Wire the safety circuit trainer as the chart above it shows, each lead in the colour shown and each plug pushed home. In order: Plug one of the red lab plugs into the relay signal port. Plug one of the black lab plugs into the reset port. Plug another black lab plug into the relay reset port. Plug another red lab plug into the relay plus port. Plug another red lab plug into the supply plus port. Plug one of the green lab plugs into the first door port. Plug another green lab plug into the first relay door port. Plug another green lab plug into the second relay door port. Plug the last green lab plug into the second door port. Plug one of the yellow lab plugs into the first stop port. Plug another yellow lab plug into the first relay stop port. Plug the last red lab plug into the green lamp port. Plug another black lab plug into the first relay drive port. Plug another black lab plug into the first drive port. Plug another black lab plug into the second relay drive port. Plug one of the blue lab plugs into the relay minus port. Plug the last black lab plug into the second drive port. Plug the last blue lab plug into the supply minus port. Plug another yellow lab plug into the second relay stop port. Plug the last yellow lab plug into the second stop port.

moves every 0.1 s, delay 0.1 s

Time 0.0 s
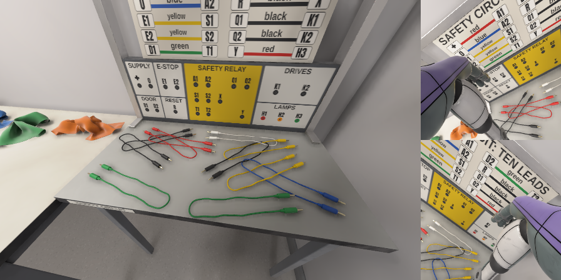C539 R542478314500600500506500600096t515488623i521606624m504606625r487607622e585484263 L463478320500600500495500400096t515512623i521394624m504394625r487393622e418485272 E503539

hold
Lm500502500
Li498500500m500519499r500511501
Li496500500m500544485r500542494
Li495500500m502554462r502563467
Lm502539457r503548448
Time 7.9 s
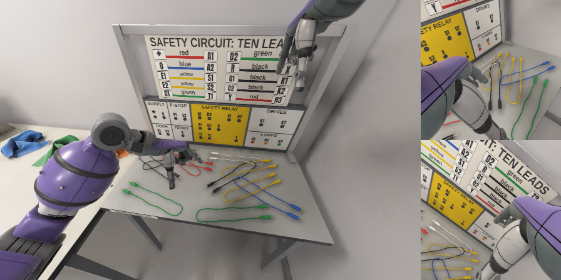C539 R543524328500600500506500600072t515488623i515606624m506543574r490540566e602507269 L482591312534590474439500421072t515512623i515394624m506456575r490460566e410591260 E503539

L487523488499497498500e501518468
L487521488499497498500e501515470
L489517489499497499500e501511474
L489515490499497500500e501508477
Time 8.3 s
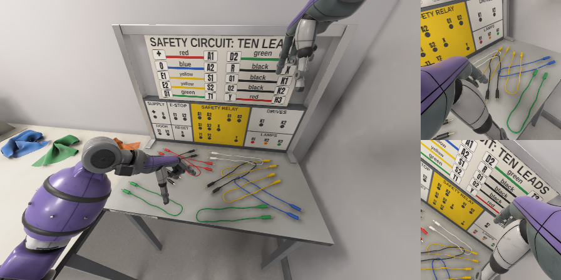C539 R543524328500600500506500600072t515488623i515606624m506543574r490540566e602507269 L477600307539589474442501418072t515512623i515394624m506456575r490460566e410598247 E503539

L490513492499497500500e501506481
L492510493e500504485
L495507495499499500500e500502490
L497504497e500501494
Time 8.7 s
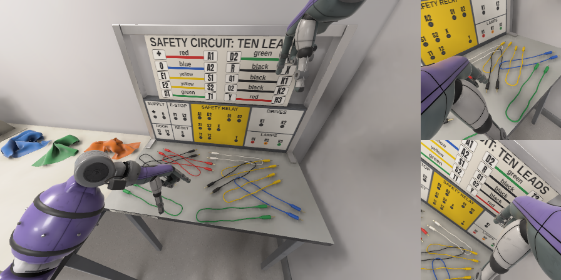C539 R543524328500600500506500600072t515488623i515606624m506543574r490540566e602507269 L473605304540588475445501416072t515512623i515394624m506456575r490460566e411600240 E503539

hold
hold
L500500500
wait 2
R499501500
R498503500500499500500
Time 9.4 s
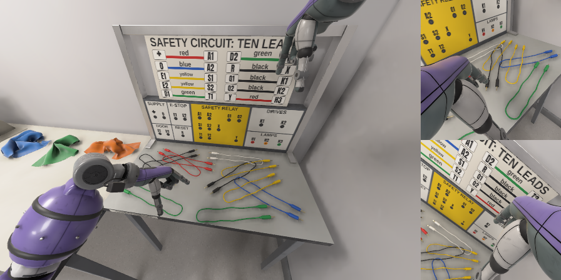C539 R543524328500600500506500600072t515488623i515606624m506543574r490540566e602507269 L473605304540588474445500416072t515512623i515394624m506456575r490460566e411600239 E503539

R497506500499497500500
R495509501498496501500e499511507
R492513501498495501500e499515509
R490518501497493501500e499516509
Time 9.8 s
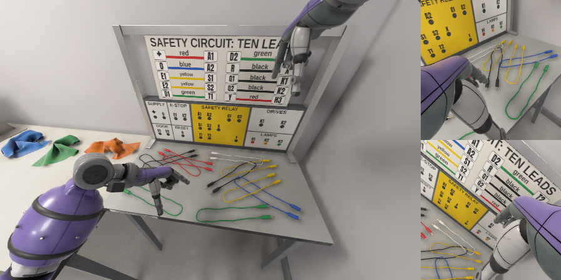C539 R540528328499600498500502600072t515488623i515606624m506543574r490540566e601511272 L473605304539588474445500416072t515512623i515394624m506456575r490460566e411600239 E503539

R489520500497492501500e500520508
R488523500497491502500e500524509
R487525499497490503500e499527509
R486529498496489504500e499532509
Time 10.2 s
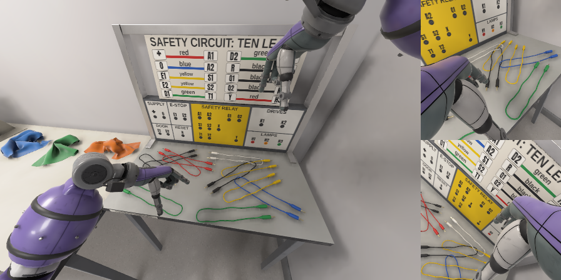C539 R535538328497600493486507599072t515488623i515606624m506543574r490540566e601520276 L473605304540588474445500416072t515512623i515394624m506456575r490460566e411600239 E503539

R486530497496489504500e499535508
R486531495496488505500e499539506
R487531494497488506500e498540503
R488532493497489507500e498543500
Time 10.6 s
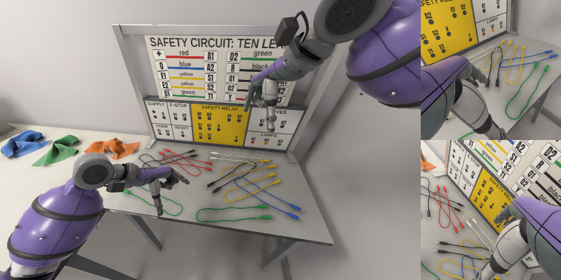C539 R529551325492599487469510594072t515488623i515606624m506543574r490540566e600536278 L473605304540588474445500416072t515512623i515394624m506456575r490460566e411600239 E503539

R489532492497490508500e498544497
R491533491497491508500e497546494
R493533490497492509500e497547489
R495532489498493509500e497545485
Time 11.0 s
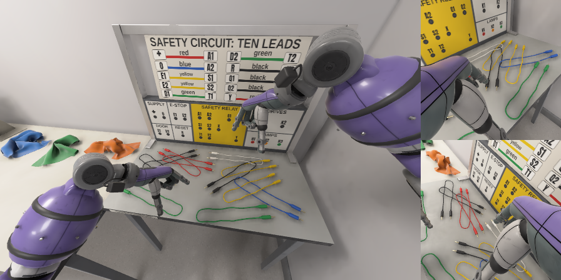C539 R524565321482596481455509589072t515488623i515606624m506543574r490540566e599556276 L473605304540588474445500416072t515512623i515394624m506456575r490460566e411600239 E503539

R498532489499494509500e497544481
R500530488499496508500e497542478
R502529488499498508500e496540475
R504529488499498507500e496537472
